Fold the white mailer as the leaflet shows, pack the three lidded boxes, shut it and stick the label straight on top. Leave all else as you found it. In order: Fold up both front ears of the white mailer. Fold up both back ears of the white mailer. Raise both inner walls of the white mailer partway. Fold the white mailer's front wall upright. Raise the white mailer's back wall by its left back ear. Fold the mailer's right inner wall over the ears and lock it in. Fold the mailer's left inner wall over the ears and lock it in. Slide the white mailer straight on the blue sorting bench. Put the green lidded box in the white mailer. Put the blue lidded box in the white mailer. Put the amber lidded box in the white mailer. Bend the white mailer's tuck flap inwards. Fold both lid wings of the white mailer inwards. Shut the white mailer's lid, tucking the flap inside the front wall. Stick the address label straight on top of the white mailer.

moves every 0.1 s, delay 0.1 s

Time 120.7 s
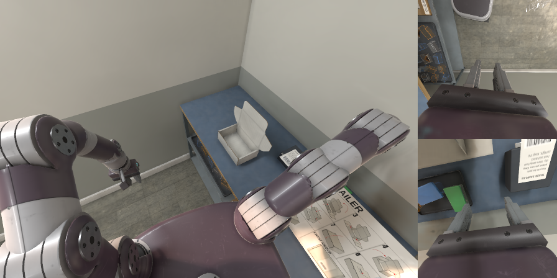C553 R645672339502600502454499589074e596573310 L420667319502600495405500470029e431551287 E482553

R526525456
R523523459
R515514474
R505505490
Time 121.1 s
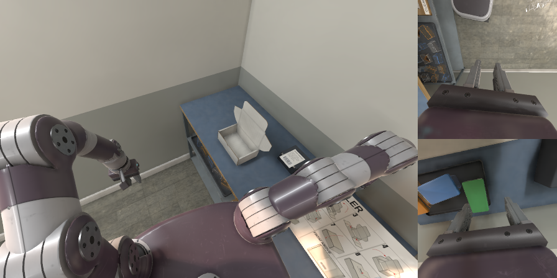C553 R658684321502600502454499589074e605584301 L420667319502600495405500470029e431551287 E482553

R500499498
hold
hold
hold
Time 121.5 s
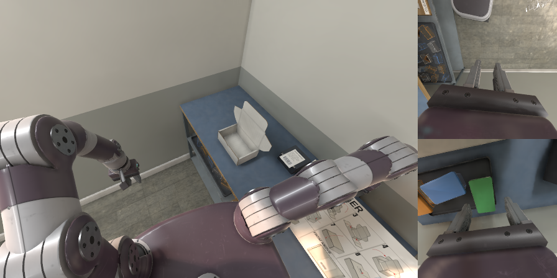C553 R659685320503600502454500589074e606584300 L420667319502600495405500470029e431551287 E482553

R499500500
hold
hold
hold
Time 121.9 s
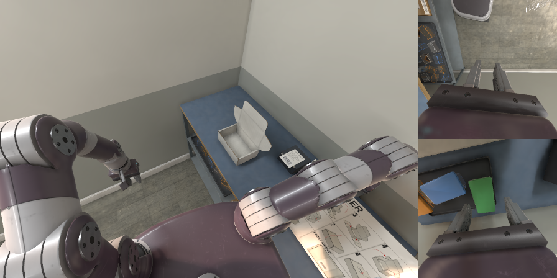C553 R658685320503600502454500589074e605584301 L420667319502600495405500470029e431551287 E482553

R507513498502501496500
R513526497504503492500
R510528497503502494500
R504521498501501497496
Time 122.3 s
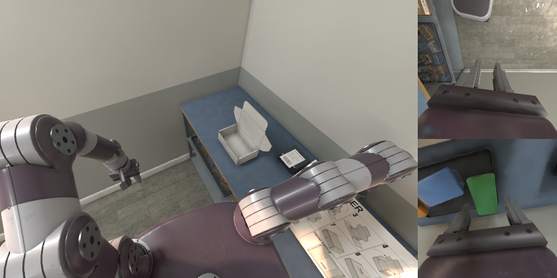C553 R662692320510599505456500590074e607587300 L420667319502600495405500470029e431551287 E482553

R500511499
R498504500
hold
hold
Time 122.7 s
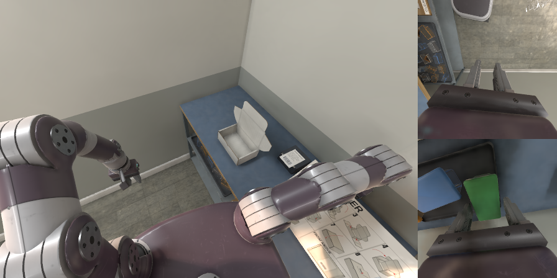C553 R662697320511599505456500590070e608592300 L420667319502600495405500470029e431551287 E482553

R500499499501500500476
hold
R499500499500500500500
hold
